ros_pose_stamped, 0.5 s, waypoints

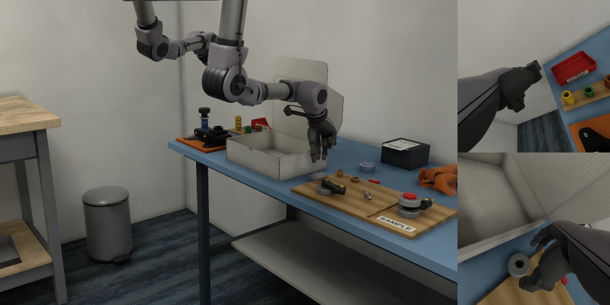R 368 -235 880, -13 -15 -98, 94 28 -17, 64, tips 15 8 125, 24 86 126, 5 87 126, -11 40 66, -27 38 59. L 593 425 1007, 0 0 -100, -100 0 0, 0, tips 55 -91 68, 30 -143 97, 5 -40 64, -20 -145 97, -44 -122 85. Base. Camera -855 -1005 1342, 69 66 -30, 69 -73 -1
right_pose: {position: {x: 0.3679, y: -0.2346, z: 0.8801}, orientation: {x: -0.591, y: -0.800, z: 0.100, w: 0.011}}
right_gripper: {position: 0.0638}
right_thumb: {thumb_x: 0.0148, thumb_y: 0.0076, thumb_z: 0.1246}
right_index: {index_x: 0.0241, index_y: 0.0863, index_z: 0.1257}
right_middle: {middle_x: 0.0050, middle_y: 0.0866, middle_z: 0.1255}
right_ring: {ring_x: -0.0113, ring_y: 0.0404, ring_z: 0.0658}
right_little: {little_x: -0.0271, little_y: 0.0377, little_z: 0.0592}
left_pose: {position: {x: 0.5930, y: 0.4249, z: 1.0067}, orientation: {x: -0.707, y: 0.707, z: 0.000, w: 0.001}}
left_gripper: {position: 0.0000}
left_thumb: {thumb_x: 0.0549, thumb_y: -0.0910, thumb_z: 0.0678}
left_index: {index_x: 0.0303, index_y: -0.1432, index_z: 0.0975}
left_middle: {middle_x: 0.0050, middle_y: -0.0403, middle_z: 0.0640}
left_ring: {ring_x: -0.0201, ring_y: -0.1447, ring_z: 0.0974}
left_little: {little_x: -0.0442, little_y: -0.1216, little_z: 0.0852}
base: {forward: 0.0000, left: 0.0000, turn_left: 0.000}

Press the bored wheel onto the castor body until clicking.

right_pose: {position: {x: 0.3678, y: -0.2346, z: 0.8711}, orientation: {x: -0.591, y: -0.800, z: 0.099, w: 0.009}}
right_gripper: {position: 0.0640}
right_thumb: {thumb_x: 0.0149, thumb_y: 0.0074, thumb_z: 0.1245}
right_index: {index_x: 0.0241, index_y: 0.0857, index_z: 0.1256}
right_middle: {middle_x: 0.0050, middle_y: 0.0868, middle_z: 0.1256}
right_ring: {ring_x: -0.0114, ring_y: 0.0404, ring_z: 0.0659}
right_little: {little_x: -0.0271, little_y: 0.0376, little_z: 0.0593}
left_pose: {position: {x: 0.5926, y: 0.4244, z: 1.0064}, orientation: {x: -0.707, y: 0.707, z: 0.000, w: 0.000}}
left_thumb: {thumb_x: 0.0549, thumb_y: -0.0908, thumb_z: 0.0679}
left_index: {index_x: 0.0304, index_y: -0.1435, index_z: 0.0959}
left_middle: {middle_x: 0.0050, middle_y: -0.0407, middle_z: 0.0642}
left_ring: {ring_x: -0.0205, ring_y: -0.1448, ring_z: 0.0973}
left_little: {little_x: -0.0444, little_y: -0.1216, little_z: 0.0851}
base: {forward: -0.0002, left: 0.0001, turn_left: 0.000}
